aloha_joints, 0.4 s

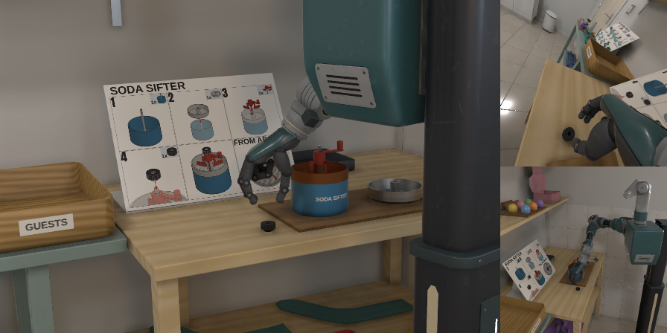R joints 79 53 -113 127 36 -41 49, 405 -47 70, 0 1 -100, 66 75 1, 36, tips 15 21 124, 24 72 126, 7 72 126, -10 41 63, -22 40 57. Torso joints 731. Base. Camera -696 827 466, 77 -59 -23, -61 -79 -3
[1.385, 0.919, -1.965, 2.215, 0.631, -0.707, 0.854, 0.37, 0.015, 0.021, 0.124, 0.024, 0.072, 0.126, 0.007, 0.072, 0.126, -0.010, 0.041, 0.063, -0.022, 0.040, 0.057, 0.731, 0.000, 0.000, 0.000]

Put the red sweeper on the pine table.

[1.652, 1.000, -1.882, 2.394, 0.896, -0.938, 0.967, 0.38, 0.015, 0.021, 0.124, 0.024, 0.072, 0.126, 0.007, 0.072, 0.126, -0.010, 0.041, 0.066, -0.021, 0.040, 0.058, 0.727, 0.000, 0.000, 0.000]
